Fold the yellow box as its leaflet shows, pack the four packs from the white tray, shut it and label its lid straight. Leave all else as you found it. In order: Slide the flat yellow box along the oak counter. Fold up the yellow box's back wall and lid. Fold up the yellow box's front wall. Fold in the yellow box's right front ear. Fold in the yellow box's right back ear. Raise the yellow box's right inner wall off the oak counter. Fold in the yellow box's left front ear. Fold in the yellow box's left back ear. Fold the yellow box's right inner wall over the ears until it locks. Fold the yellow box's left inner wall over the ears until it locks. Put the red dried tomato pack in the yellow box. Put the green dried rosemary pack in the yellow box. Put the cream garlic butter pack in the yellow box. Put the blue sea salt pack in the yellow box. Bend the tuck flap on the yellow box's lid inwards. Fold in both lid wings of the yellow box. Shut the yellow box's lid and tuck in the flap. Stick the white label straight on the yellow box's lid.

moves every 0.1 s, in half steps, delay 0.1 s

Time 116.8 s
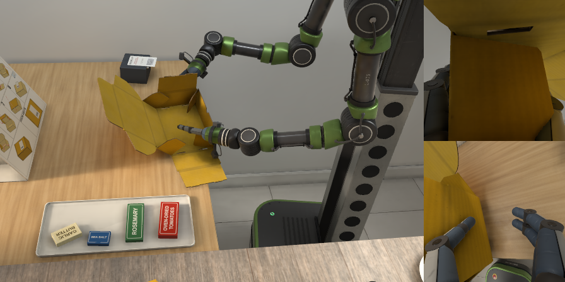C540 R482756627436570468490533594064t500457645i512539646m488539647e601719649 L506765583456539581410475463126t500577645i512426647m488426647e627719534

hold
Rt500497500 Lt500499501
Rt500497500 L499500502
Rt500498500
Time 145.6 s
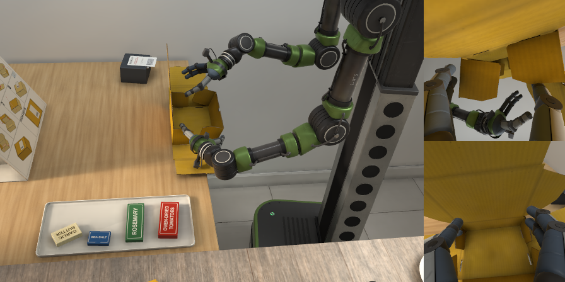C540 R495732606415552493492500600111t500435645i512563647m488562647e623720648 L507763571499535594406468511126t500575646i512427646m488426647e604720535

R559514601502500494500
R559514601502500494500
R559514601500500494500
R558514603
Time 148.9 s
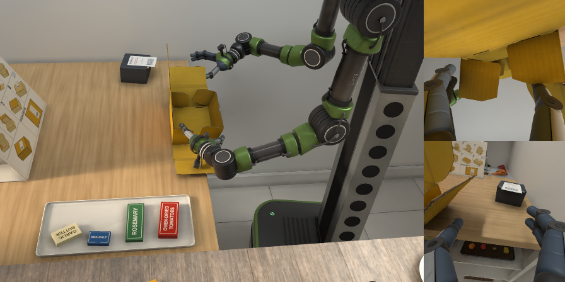C540 R499758674404522485480478596110t500436645i512563647m488562647e615720648 L508763572498535594406468510126t500575645i512427646m488426647e604720535

R412494489498496495500
R422482480498494493500 Lt500490504
R444466467497492490500
R465454458495490485500
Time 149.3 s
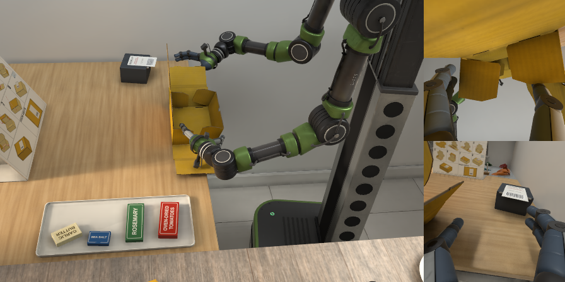C540 R483757673405524482477480595110t500436645i512563647m488562647e603719655 L507763572498535594406468510126t500575646i512427646m488426647e604720535

R483446450495490481500
R493446441493490476500
R498452435493492469500
R500460429491492462500t500504500i500496500m500496500
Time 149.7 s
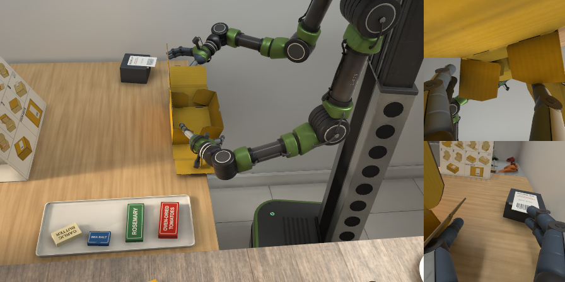C540 R478749664409533476470486594110t500436645i512563647m488562647e600718655 L507763572498535594406468510126t500575646i512427646m488426647e604720535

R502470425493494458500t500505500i500495500m500495500
R505478422492498456500t500505500i500495500
R508486419492502456500t500501500i500499500m500499500
R509490422493504458500t500509501i500493501m500493501
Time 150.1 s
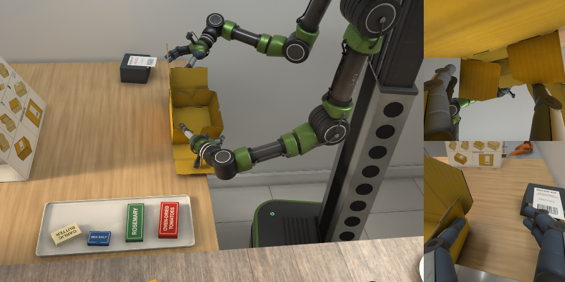C540 R478744651420553471465498594101t500441646i512559646m488558647e597718654 L507763572498535594406468510126t500575646i512427646m488426647e604720535

R507494445497504471500t500520500i500484501m500484501
R505496472t500527498i500477500m500478500
Rt500491499i500503499m500504499
Rt500480499i500511499
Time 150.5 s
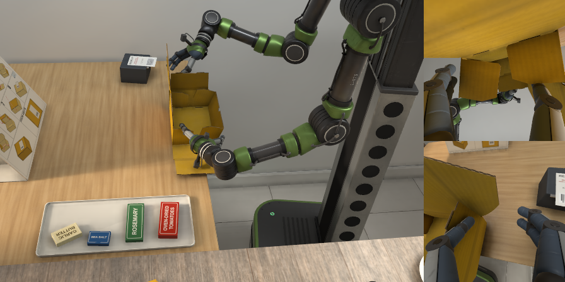C540 R480742641431567471468507594067t500460646i512544647m488544648e595718652 L507763571498535594406468510126t500575646i512427646m488426647e604720535

Rt500475498
Rt500483498
Rt500488498
hold
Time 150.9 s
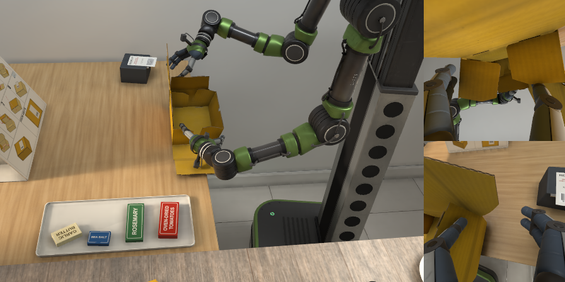C540 R480742641431567471468507594096t500441645i512554646m488555647e595718652 L507763571498535594406468510126t500575646i512427646m488426647e604720535

Rt500496499
Rt500496499i500499500m500499500
R504506489495506496500t500506500i500495500m500495500 L506518507499492487500
R510512474487518490500t500507501 L507518516499480487500
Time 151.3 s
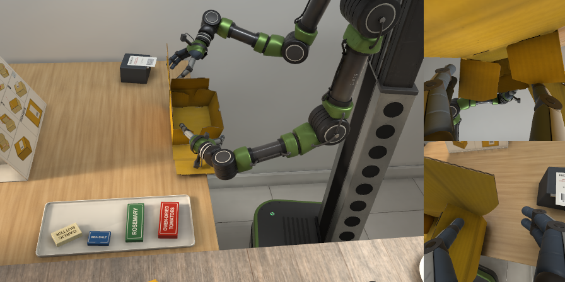C540 R480742641431567471468507594101t500437645i512555646m488555646e595718652 L507763571498535594406468510126t500575646i512427646m488426647e604720535

R518520460482526486500t500507501 L508518523501468487500t500490503
R520522454481530484500m500499500 L507518524501464487500
R518524455482524486500t500510500i500492500m500492500 L506518524501464486500
R513526458483518489500t500521499i500482500m500482500 L504516523501466486500
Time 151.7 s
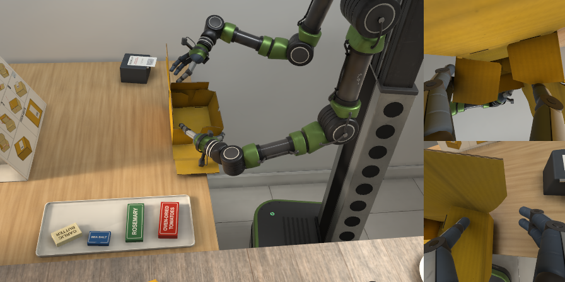C540 R483745636433569474481518597085t500448646i512550646m488551646e600719650 L507763574484535592405468496126t500575645i512426646m488425646e613720537

R508530462486510492500t500524497i500479498m500479498 L503516520502468484500
R504530467490504494500t500532492i500472495m500472495 L503516520504470484500m500502501
R503532471493500495500t500493501i500504501m500503501 L503514520505472483500
R501532475494500498500t500482503m500511502 L502514518505472483500m500503501
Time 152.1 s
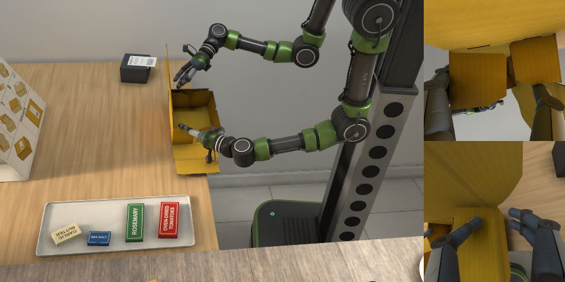C540 R484749629435571473490528595035t500475642i512528645m488528645e604719649 L507763578468535588407471477126t500574645i512426646m488425646e622720537

R503532477494500498500t500474504i500514502 L500516515504476484500
R501530481t500481501 L502518512505482487500t500491504
R501524486496498499500t500488501 L503518508504488489500
hold
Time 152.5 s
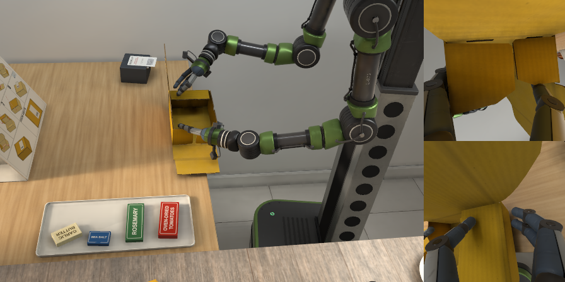C540 R485754625436570470491532594065t500456645i512538647m488538647e605719648 L506762580457535583410474464126t500574645i512426646m488427647e627719536

Rt500499500
Rt500502500 Lt500491503m500500501
R500502500502500501500t500505500
Rt500506500 Lt500492503m500500501
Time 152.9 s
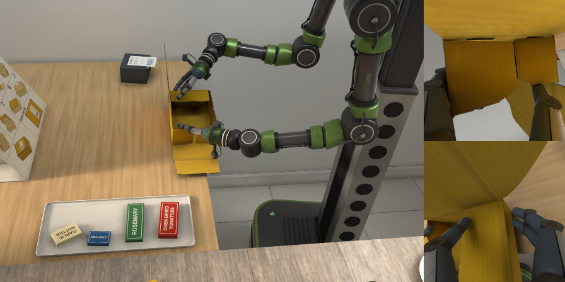C540 R485756624436570468490533594071t500450646i512539646m488539647e604719648 L506762581455535582411475462126t500574646i512426646m488427647e628719535

R500502500t500508500 Lm500501500
Rt500509500 Lt500493503
Rt500509500 Lm500500499
Rt500508500
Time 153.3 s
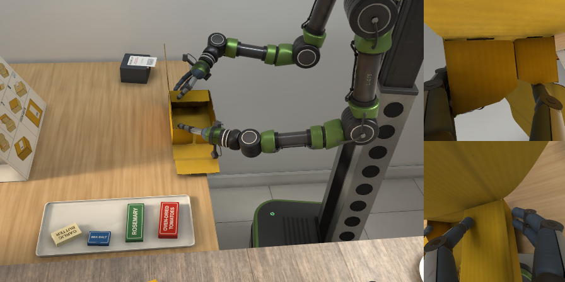C540 R485756624436570469490533594067t500455646i512539646m488539647e604719648 L506762581455535582411475462126t500575646i512426646m488427647e628719535

Rt500507499
hold
Ri500498500m500498500
R496508500504500500500t500503500 Lt500492503
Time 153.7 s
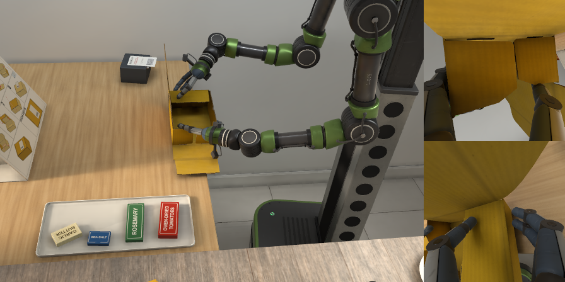C540 R485756624436570469490533594061t500460645i512539646m488539647e604719648 L506762581455535582411475462126t500575646i512426646m488426646e628719535

R490516498508498497500t500511499i500491499m500491499
R484522496512496496500t500520497i500485498m500485498 Lm500499500
R483524495515496495500t500530491i500477495m500477495
R487524499517498494500t500529489i500479494m500477494
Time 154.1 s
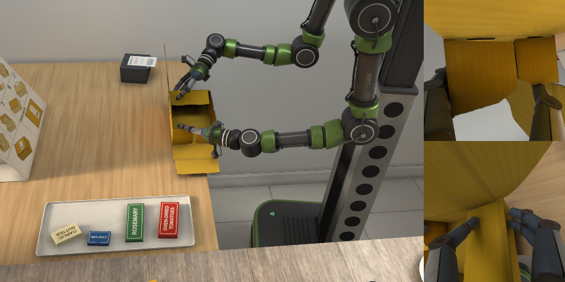C540 R484758624437572470489530595046t500468645i512531646m488532646e603719648 L506762581455535582411475462126t500575646i512426646m488426646e628719535

R492526499518498492500t500520493i500482495m500476494 Lm500501500
R497526497518498492500t500509498
R498526495518498492500t500502501i500494500m500490499
R498528493516498493500t500498502i500501502m500497501
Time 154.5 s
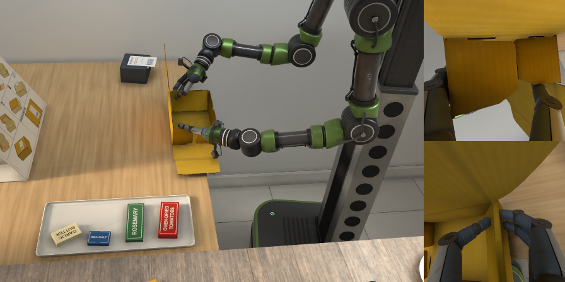C540 R482761625439577478489519598014t500487639i512516642m488519643e600719648 L506762581455535582411475462126t500575646i512426646m488426646e628719535

R498530495516498493500t500493504i500504503m500501502 Lt500493502
R499526497513498494500t500492503i500505502m500503502
R498520499512498496500t500492502i500505501m500504501 Lm500501501
R497516501512500498500t500499501i500499500m500499500
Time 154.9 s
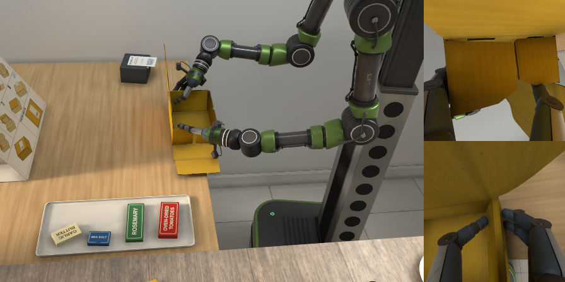C540 R482765625442580485488510599024t500481643i512521645m488522645e598718647 L506762581455535582411475462126t500574645i512426646m488426646e628719535

R497514503511500500500t500501501i500499500m500498500
R497516503511500500500t500496502i500503501m500502501 Lt500494503
R497516501510500502500t500496501i500501501m500501501
R497514501t500498501i500497501m500497501
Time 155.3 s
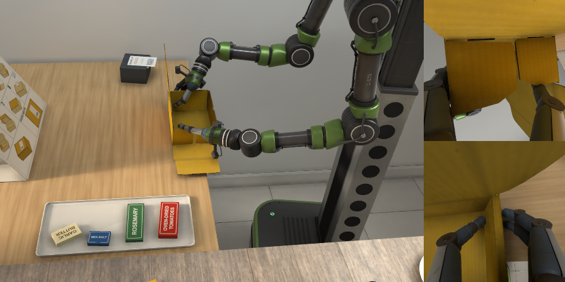C540 R482767625443582490488504599029t500476645i512522646m488522646e597718647 L506762581455535582411475462126t500575645i512426646m488426647e628719535

hold
R499504504t500501500i500496500m500495500
R499500504498500499500t500501500i500495500m500495500
Rt500500499i500495500m500495500
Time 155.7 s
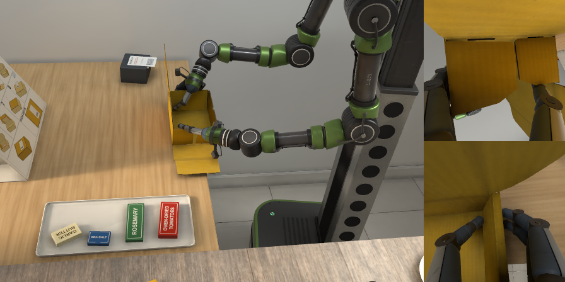C540 R482769626443581492488501599029t500473646i512519646m488520647e597718647 L506762581455535582411475462126t500575645i512426646m488426647e628719535

R499500502496500499500i500495500m500495500
R499500502496500499500t500502500i500499500m500498500
R499498502496500499500t500515496i500491497m500490496
R499498502494500500500t500527490i500483493m500482492
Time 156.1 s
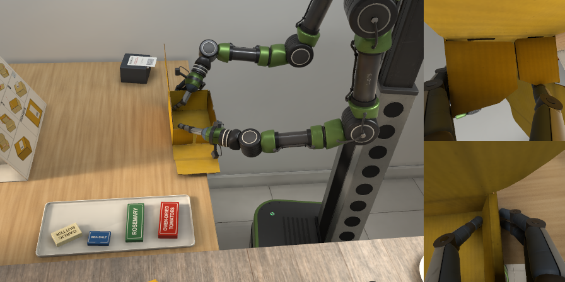C540 R481769626443582491488503599027t500472645i512516647m488516647e597718647 L506762581455535582411475462126t500575645i512426646m488426647e628719535

R499498502492500499500t500531485i500478489m500477488
R500498500487500499500t500520490i500479489m500478489 Lm500499500
R501496498487500499500t500515494i500478490m500476489 Lm500499500
R501496498 L504516500m500501500
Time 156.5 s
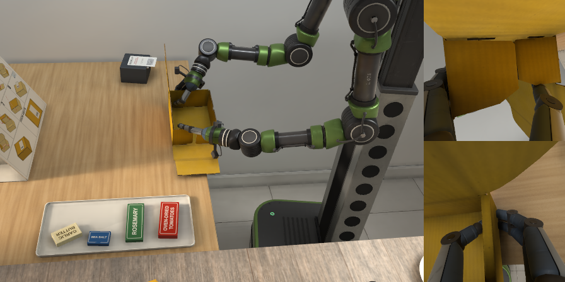C540 R481769627444582488489507599004t500489640i512509644m488511644e596718648 L506762581455535582411475462126t500575645i512426646m488426647e628719535

R501498498 L504514500m500501500
R501500498504498500500t500517492i500481490 L504506501m500501500
R501504498513500501500 L504496501504498491500
R500504500518500503500 L504488500
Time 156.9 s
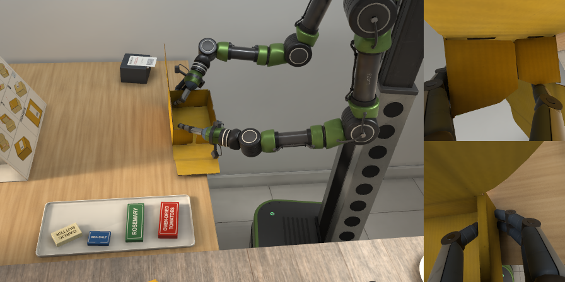C540 R481769628444581485489510599004t500487642i512507645m488509645e596718648 L506762581455536582411475462126t500575646i512426646m488426647e628719535

R502504501523500503500m500479489 L504480500
R503504503516500502500t500512496i500486493m500484492 L503482499503498497500t500497501
R503504503510500502500t500510496i500487493m500486493 L502486501t500502499
Rt500513495i500484492m500484492 Lt500505498
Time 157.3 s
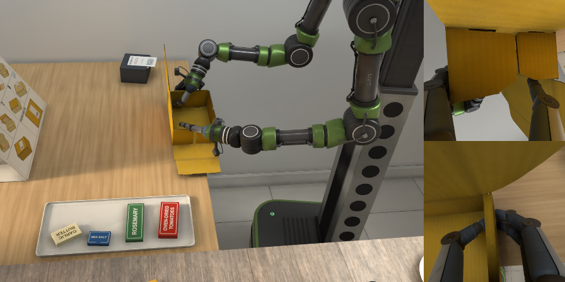C540 R481769628443582495488498599003t500487642i512508645m488508645e597718647 L506759580455536582411479460126t500569648i512426646m488426647e630718535

Rt500516493i500482490m500481490 Lt500506498
Rt500518492i500480489m500480489
L500500500t500502499
Rt500519491i500478488m500479488
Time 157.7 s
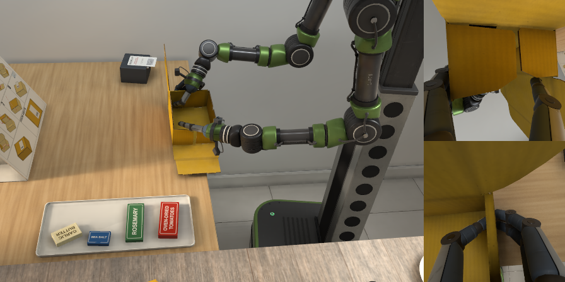C540 R481769628442581496488497599003t500487642i512507645m488507645e597718647 L506759581455536582411479460126t500575646i512426646m488426647e630718535

L502500501
L504500501
hold
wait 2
R501506503500498504500t500517493i500481490m500481490
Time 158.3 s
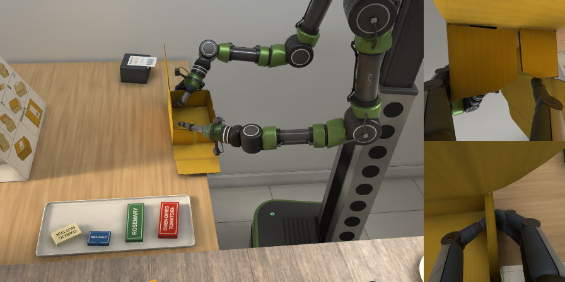C540 R481769628442581496488497599003t500487642i512507645m488507645e597718647 L506759581455536582411479460126t500575645i512426646m488426647e630718535

R499508502500498511500t500511497i500485493m500485493
R499512502499496514500t500508498i500487494m500487494
R499516502499498514500t500506499i500488494m500488494
R500520500499498514500t500505500i500489495m500490496
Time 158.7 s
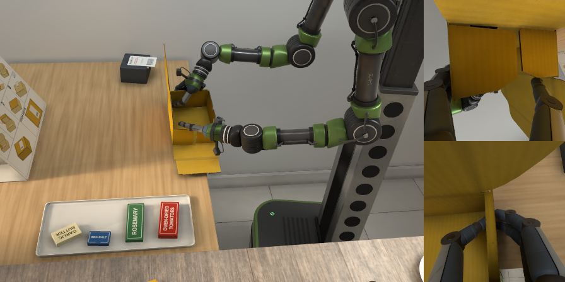C540 R481770628437578495487496599004t500486642i512507645m488507645e599719647 L507759581455536582411479460126t500575645i512426646m488426647e630718535

R500522500499500514500t500504500i500491496m500492497
R503524499499500514500i500492496m500494498
R503526499499498514500t500508497i500496498m500496499
Rt500508497i500496499
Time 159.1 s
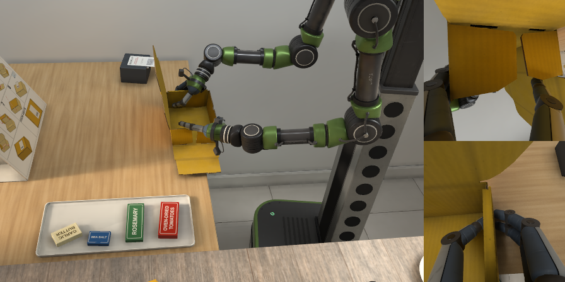C540 R480770628432573494487496599005t500484644i512506644m488506644e601719647 L507759581455536582411479460126t500575645i512426646m488426647e630718535

Rt500507497
R503526499497500512500i500496499m500496499
hold
Rt500506498
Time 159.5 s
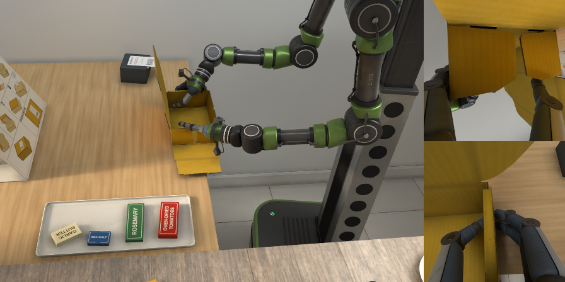C540 R480770628432573494487496599005t500484644i512507645m488506644e601719647 L507759580455535582411479460126t500575645i512426646m488426647e630718535

Rm500496499
Rt500507498m500495499
R503528499
R503530499
R503534499498498516500
R503536499
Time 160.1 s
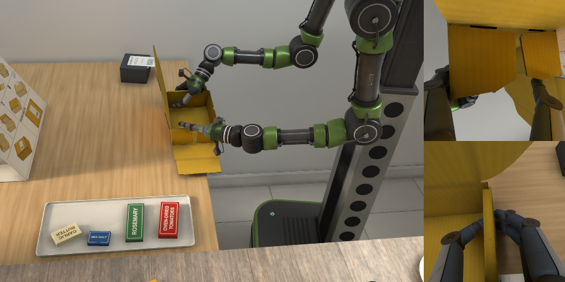C540 R480770628432573494487496599005t500484644i512507645m488506645e601719647 L507759581455535582411479460126t500575645i512426646m488426647e630718535

hold
hold
hold
R503530499500498517500t500512495i500491496m500491496 L505482493500512500500
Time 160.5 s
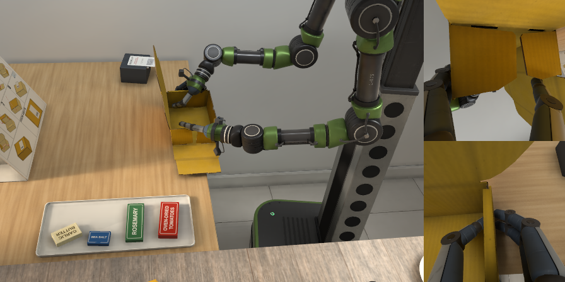C540 R480770628432573494487496599005t500484644i512507645m488506645e601719647 L507758580455535582411479460126t500575645i512426646m488426647e630718535

R503526499500498515500t500517492i500488494m500488494 L514464480497522501500t500496500i500505500m500504500
R502520501503498514500m500488494 L524454462479522509500t500490500i500508500m500509500
R500516500503498514500i500488495 L528458451458516520500t500494502i500505501m500504501
R500514500 L531468439433508534500t500499500i500502500m500501500
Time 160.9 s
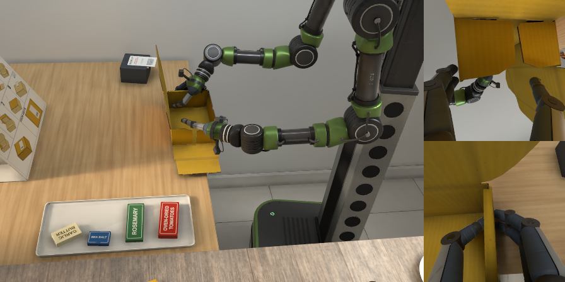C540 R480770628432573495487495599004t500485643i512506645m488505645e601719647 L509755578461536585408478467126t500573646i512430647m488429647e631718537

L533482433415506541500t500497500i500504500m500504500
L540502432402506541500t500498499m500503500
L544518433397510537500t500497499m500503499
L548530433395514531500t500498500i500503500m500502500
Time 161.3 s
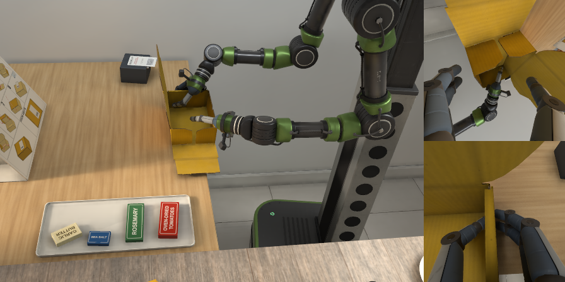C540 R480770628432573495486493599004t500485643i512506645m488505645e601719647 L514750567456560567414450488114t500567646i512436647m488435647e641715539

R500516500 L548538433393518526500t500487502i500510501m500510501
L550540429392520522500t500496501i500502501m500502501
L550536427393524520500t500502499i500497499m500498499
L551528421395526516500i500494499
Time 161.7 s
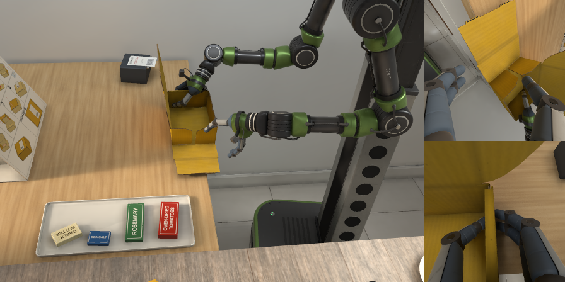C540 R480770628431572495486493599004t500485643i512506645m488505645e602719647 L524757552445582518427443538099t500558647i512443648m488441648e653711538

L550520419393528514500
L550512417392528511500
L553506422395530510500
L549506442402536508500
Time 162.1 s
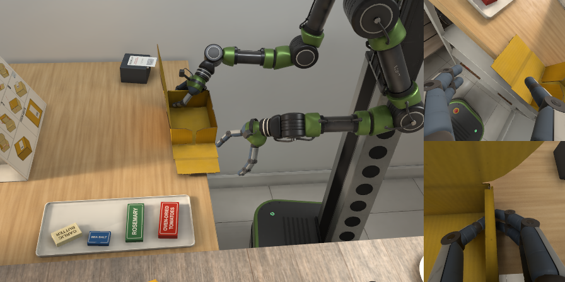C540 R480770628431572495486493599004t500485643i512506645m488505645e602719647 L533761536437573475442476577109t500563646i512437647m488437646e662705536

L540516464414538505500
L521544485441528502500
L502572494
L489592496
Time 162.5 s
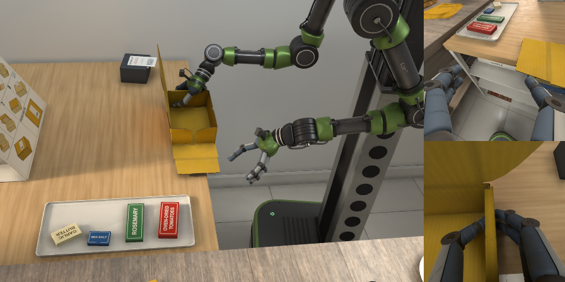C540 R480770628431572495486493599004t500485643i512506645m488505645e602719647 L540763528426552456460519590110t500564646i512437647m488437646e669701535

L486592497
L491564496
L496532500
hold
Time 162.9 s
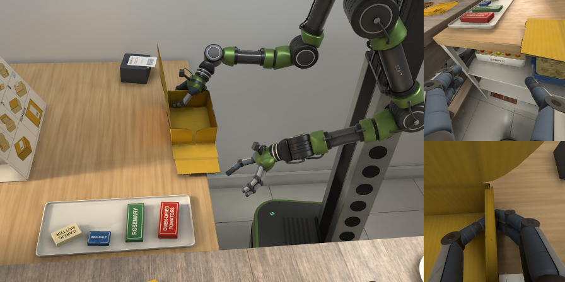C540 R480770628431572495486493599004t500485643i512506645m488505645e602719647 L538778527426550455461522589110t500564646i512437647m488437646e662705536

L497502501
hold
hold
L479498498
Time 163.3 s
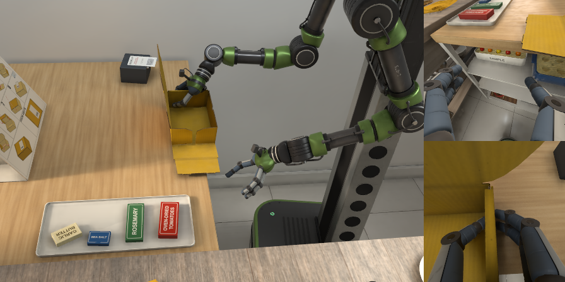C540 R480770628431572495486493599004t500485643i512506645m488505645e602719647 L538779527426550455461522589110t500564646i512437647m488437646e662705536

L462498493
L447496492
L445498491501502498500
L449496493
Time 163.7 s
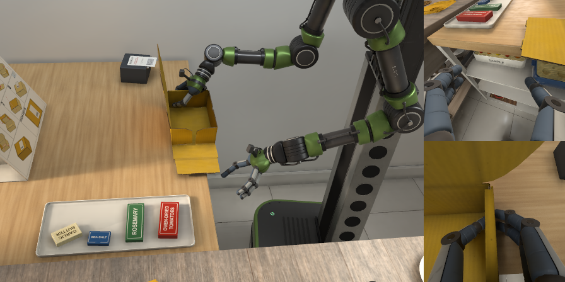C540 R480770628431572495486493599004t500485643i512506645m488505645e602719647 L533778526426550455461522589110t500564646i512437647m488437646e658708538

L456496491
L472498495
L486496499
L496480500497502501500
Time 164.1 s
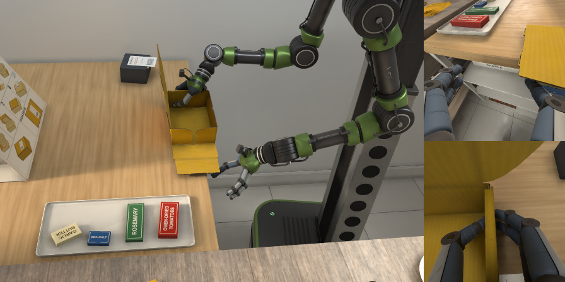C540 R480770628431572495486493599004t500485643i512506645m488505645e602719647 L526778525426550456462522590110t500564646i512437647m488437646e652711539

L497456501497504503500
L497436503496508505500
L494424509498510506500
L492418516498512506500
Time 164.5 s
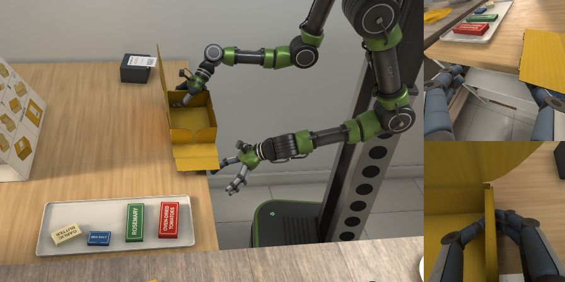C540 R480770628431572495486493599004t500485643i512506645m488505645e602719647 L525772525424549457464523590110t500564646i512437647m488437646e654710540

L488418525498514506500
L486424535500520506500t500501500
L483428543500524506500
L480434550502526507500
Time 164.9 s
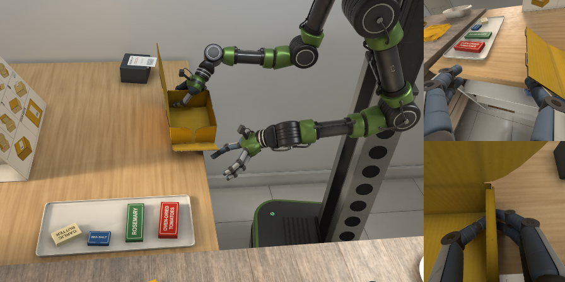C540 R480770629431572495486493599004t500485643i512507645m488505645e601719647 L523757529419546463471523593110t500564646i512437647m488437646e657708541

L479442558504524506500
L478450567504524506500
L478458571507522505500
L479468575507520505500
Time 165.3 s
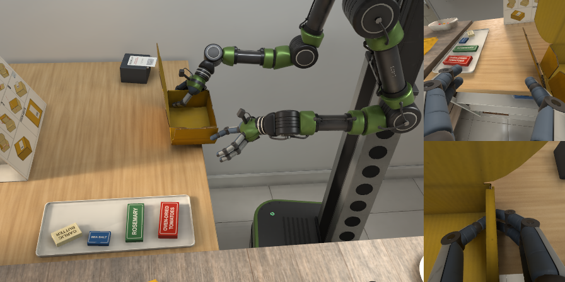C540 R480770629431573495486493599004t500485643i512507645m488505645e601719647 L520747539413543477484521597110t500564646i512437647m488437646e657708538

L480478578507516503500
L482486572506512500500
L486490561504510500500
L493496529503504499500
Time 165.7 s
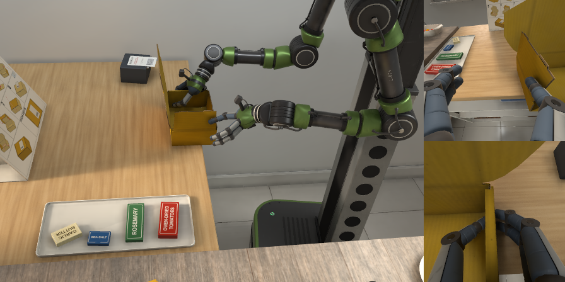C540 R480770628431572495486493599004t500485643i512507645m488505645e602719647 L516742552410542487494517598110t500564646i512437647m488437646e653710531

L500502496501498498500t500501499
L510512454499492497500
L516520427498486495500
L521534414498482495500
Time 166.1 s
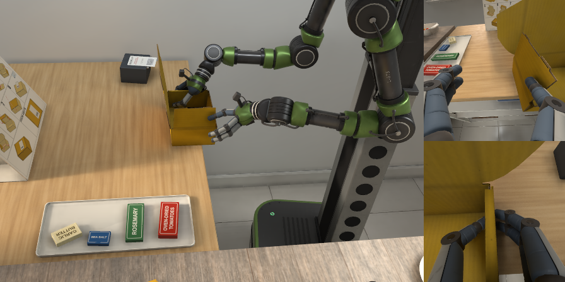C540 R480770628431572495486493599004t500485643i512506645m488505645e602719647 L516742553410543488494516598110t500564645i512437647m488437646e652711530

L521544416498478493500
L518558421497476492500
L511564429496476494500
L489562442496480499500
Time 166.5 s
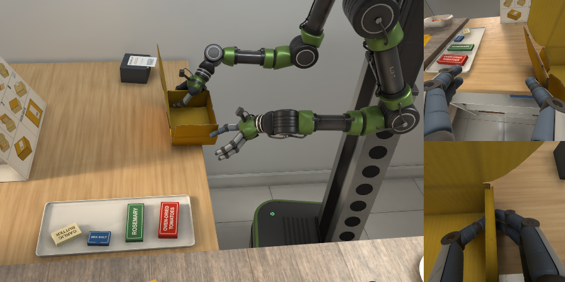C540 R480770628431572495486493599004t500485643i512506645m488505645e602719647 L520749538414546477483518597111t500565645i512437647m488437646e656709539

L463552453t500500501
L434536465498500506500
L416520473496512509500
L405504484497522514500t500499500
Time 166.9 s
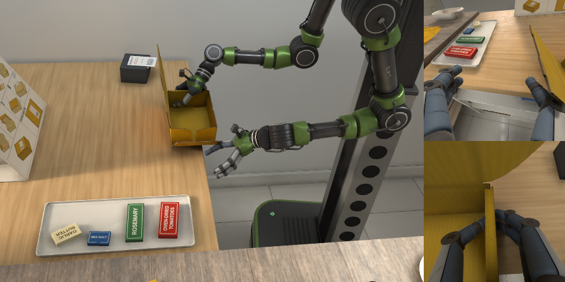C540 R480770628431572495486493599004t500485643i512506645m488505645e602719647 L515759529416545469476519595111t500565645i512437647m488437646e649712543

L404490492498528516500
L418472506500530515500
L436460520504530510500
L456448536507528503500
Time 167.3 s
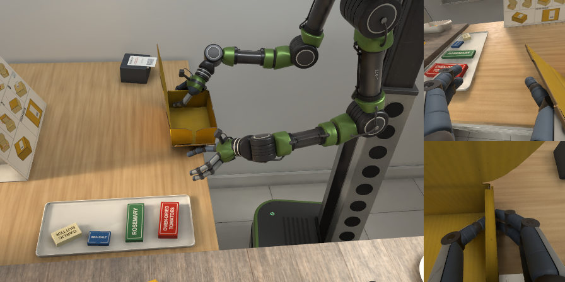C540 R480770628431572495486493599004t500485643i512506645m488505645e602719647 L501758527410538480486519597110t500564646i512437647m488437646e633717543

L467444549510526496500
L476446561515524484500
L477454568519520475500t500496500i500504500m500505500
L479464575520514467500t500495500i500505500m500506500
